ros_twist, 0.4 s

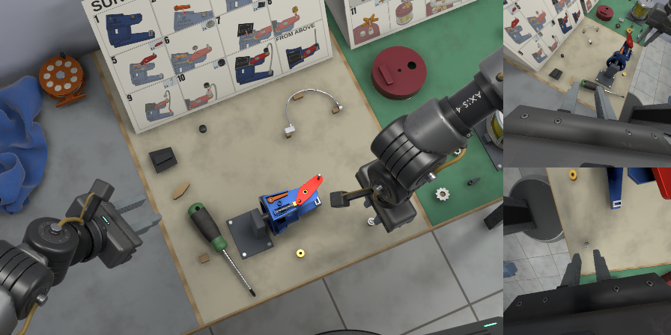R 396 -123 91, 0 3 -100, 100 10 0, 24. L 504 248 213, 24 -66 -71, -94 -34 0, 30. Base. Camera 152 192 1372, 29 -10 -95, -36 -93 -1

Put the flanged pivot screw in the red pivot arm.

right_twist: {linear: {x: -0.005, y: -0.003, z: -0.048}, angular: {x: -0.05, y: 0.00, z: 0.18}}
right_gripper: {position: 0.024}
left_twist: {linear: {x: 0.000, y: 0.000, z: 0.000}, angular: {x: 0.00, y: 0.00, z: 0.00}}
left_gripper: {position: 0.030}
cmd_vel: {linear: {x: 0.000, y: 0.000}, angular: {z: 0.000}}
